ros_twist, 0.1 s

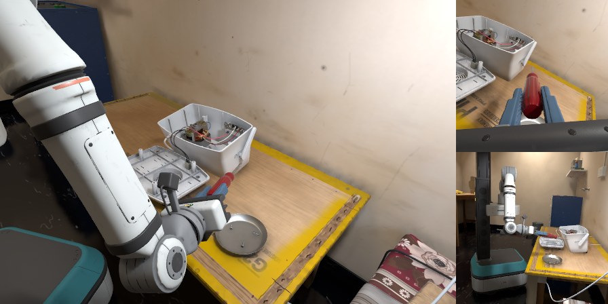R 161 -599 163, 98 -11 -19, -3 -91 41, 25. Base. Camera -262 -711 528, 83 18 -52, 23 -97 4

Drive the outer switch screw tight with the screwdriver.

twist: {linear: {x: 0.058, y: -0.083, z: 0.246}, angular: {x: -0.67, y: 0.73, z: 0.74}}
gripper: {position: 0.000}
cmd_vel: {linear: {x: 0.000, y: 0.000}, angular: {z: 0.00}}
